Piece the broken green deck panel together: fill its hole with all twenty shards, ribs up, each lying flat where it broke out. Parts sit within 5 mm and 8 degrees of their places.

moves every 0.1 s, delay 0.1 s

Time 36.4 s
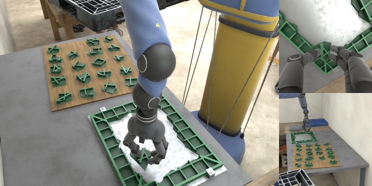C541 R504671368500600502596501471025t500476676i515523678m485523678e485532463

R504512496
R502509500499499501500
R501504500
R501502500
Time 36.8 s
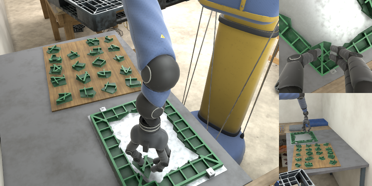C541 R505676366499600501597501474025t500476676i515523678m485523678e490537460

hold
hold
R502499501
hold
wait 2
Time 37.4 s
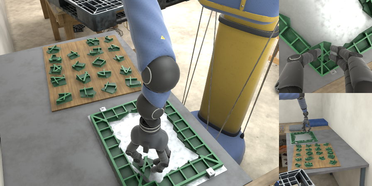C541 R505676366499600501597501474025t500476676i515523678m485523678e490537460

R501499500501500500500
hold
R501499501
R500500502
R499500502
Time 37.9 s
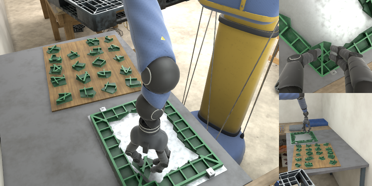C541 R504677366500600502597501474025t500476676i515523678m485523678e490537459

R500501502
R501502501
R502503501
R502504500
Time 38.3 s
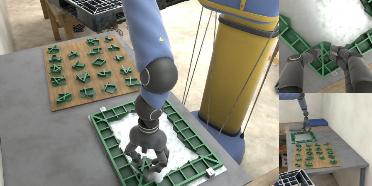C541 R504678367500600502597501474025t500476676i515523678m485523678e490538460

R502505500
R501506500
R501505500
R501505501
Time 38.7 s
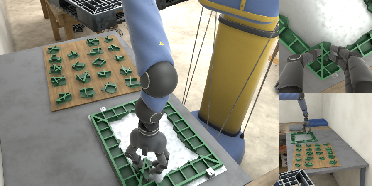C541 R504681367500600502597501474025t500476676i515523678m485523678e491540459

R501504501
R501503500
R501501499
R501500499
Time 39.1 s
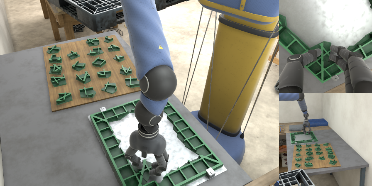C541 R504683367500600502597501474025t500476676i515523678m485523678e491542459

R500500499i500492497m500494498
hold
hold
Rt500507498i500494498m500495499
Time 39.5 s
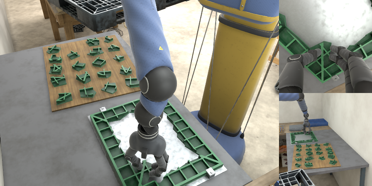C541 R504683366500600502597501474025t500476676i515524678m485523678e491542459

Rt500502500i500498500m500498500
R500499500t500499500i500501500m500501500
Rt500498500i500502500m500502500
Rt500496500i500503500m500503500
Rt500495500i500503500m500504500
Ri500503500
Rt500496500
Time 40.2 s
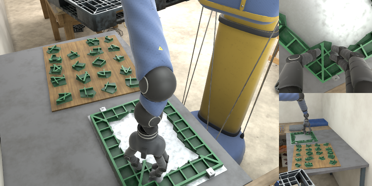C541 R503683366499600502597501474032t500473676i515527678m485526678e491542459

hold
R502498500
R502497500
R502494501
R501491501
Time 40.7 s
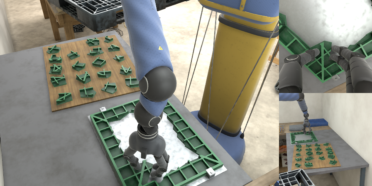C541 R503683366499600502597501474037t500469676i515529678m485529678e491542459

R501488500m500501500e502495499
R502487500e503493497
R502488500
R501490500
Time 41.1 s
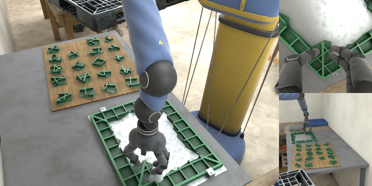C541 R503679366499600502597501474038t500469676i515529678m485529678e490539459

R501494501
R501496501
hold
hold
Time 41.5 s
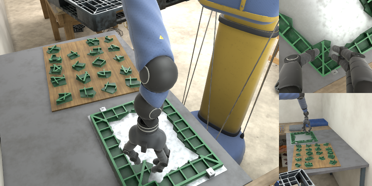C541 R503676366500600502597501474038t500469676i515529678m485529678e490537460

hold
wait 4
R501492503500499500500i500499500m500499500
R501486508500498500500t500503500i500497499m500497499
R498484518500496500500t500502501i500497500m500497500
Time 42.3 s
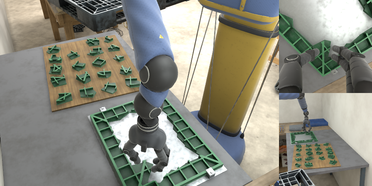C541 R503675367500600502597501475038t500469676i515529678m485529678e489536460

R497486529500494500500t500501500i500498500m500499500
R495490540500491499500t500504499i500496499m500496499e473483524
R494494547500489499500t500501500i500499500m500499500
R494498551501488500500t500504499i500497499m500497499
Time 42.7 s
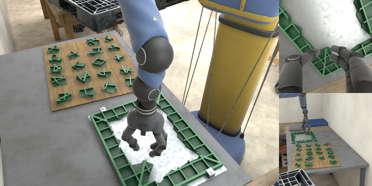C541 R502669379499600501599501484033t500471676i515526678m485527678e479527469

R493499552501486500500t500499500i500500501m500500501
R493499553501484499500t500500501i500501501
R493498552500484499500t500499501m500501501e477486530
R494499552500484500500i500501500
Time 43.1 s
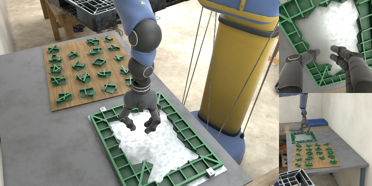C541 R498669402499600501600501506030t500473676i515525678m485525678e465521484

R494499553501483500500e474498537
R494499553501482500500e472507541
R493500552501481500500e471511546
R493499551501481499500e474511546
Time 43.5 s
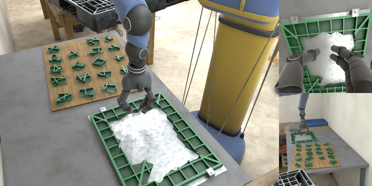C541 R495669425499600500595501532031t500473677i515526678m485526678e454518501

R493500553501482499500e474515551
R494498552500482500500e477514551
R494499552500482500500e482507547
R494499552501483500500e483508550
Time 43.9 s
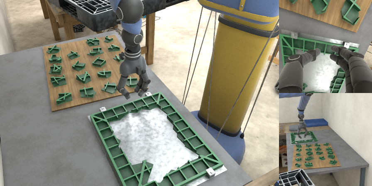C541 R492669449499600500582501558031t500473677i515526678m485526678e442523523

R494499552501484500500e484516555
R493499552501484500500e486509556
R493499551500485500500e490502553
R494499549500486500500e492514558
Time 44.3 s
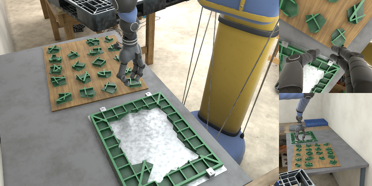C541 R488669472500600500564500577031t500473677i515526678m485526678e436526547

R495500548501488500500e494518560
R495500544501490500500e497509550
R495501536501492500500
R497504530501494500500e500511538
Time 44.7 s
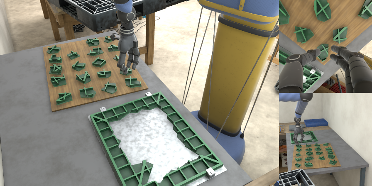C541 R485669494500600500548501588031t500473677i515526678m485526678e433530571

R498505524500496500500
R499507515500498500500
R500508507500498500500
R501507502e501512509
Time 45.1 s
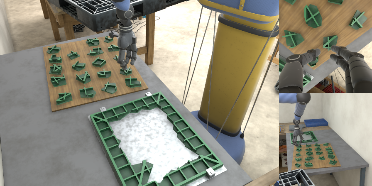C541 R484672505500600500541500591031t500473677i515526678m485526678e434534584

R502504501
R502502501
hold
hold
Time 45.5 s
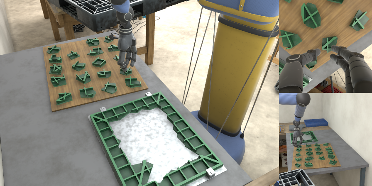C541 R484675505500600500540500591031t500473677i515526678m485526678e434537585

R501499499
hold
hold
hold
R501503500501500501500
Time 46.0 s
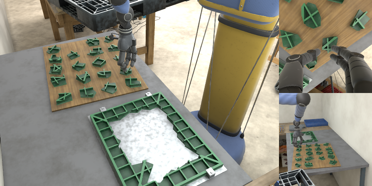C541 R484675505500600500540500591031t500473677i515526678m485526678e434537585

R500507500
R500510500
R501510500
R502509501
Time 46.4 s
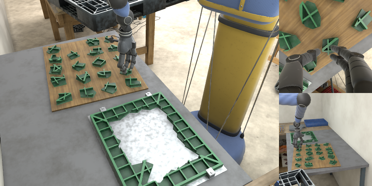C541 R483679505500600501541499591031t500473677i515526678m485526678e434539583

R502507500
R501504500
R501501500
R501500500
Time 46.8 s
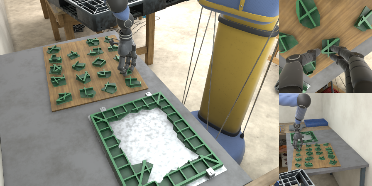C541 R483682505500600501540499591031t500473677i515526678m485526678e434541583

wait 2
Rt500505500i500495500m500495500
R502501500
Rt500505500i500495500m500495500
Rt500500499i500495500m500495500
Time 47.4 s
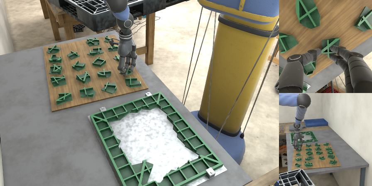C541 R483682505500600501540499591025t500476677i515523678m485523678e434541583

Ri500495500m500501500
R501501500i500495500m500501500
Rt500504500i500499500m500499500
Rt500509498i500499499m500496499
Rt500512497i500496498m500493498
Ri500495498m500492498
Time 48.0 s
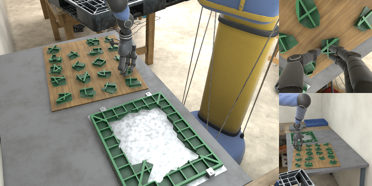C541 R483682505500600501540499591022t500476677i515520678m485522678e434541583

R501499500i500494498
R502497500
R502494501
R502491501
R501488500
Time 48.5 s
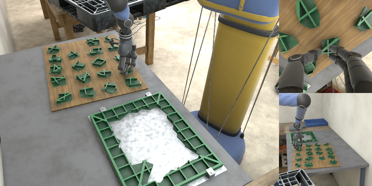C541 R483681505500600501540499591021t500477676i515520677m485522678e434541583

R501486500
R502486500
R502488500e500491503
R501491500e500492502
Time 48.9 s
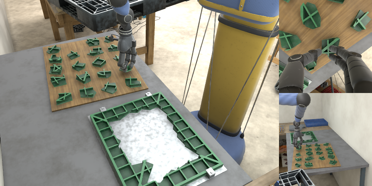C541 R483676505500600500540500591021t500477676i515520677m485522678e434538585

Re500499504
R501498500
hold
hold
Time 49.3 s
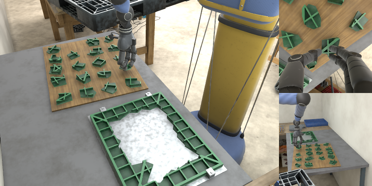C541 R483674505500600501541500591021t500477676i515520677m485522678e434537585

R502493497
R502487491500498500500
R501487481500496500500
R501490471500495500500
